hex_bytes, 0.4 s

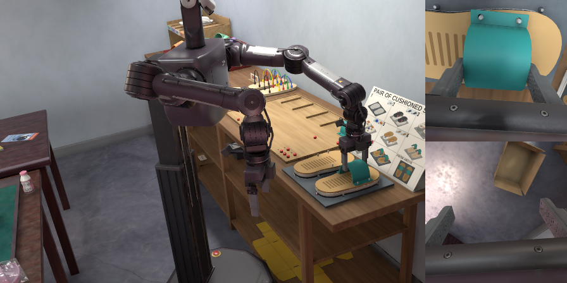R 48 688 1064, 0 100 0, 33 0 94, 110. L 432 861 1502, 0 100 -1, 94 1 34, 75. Base. Camera 953, -5 42 91, 99 13 0

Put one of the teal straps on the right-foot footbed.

8008008008008008000007F97F7802800800800304800800800
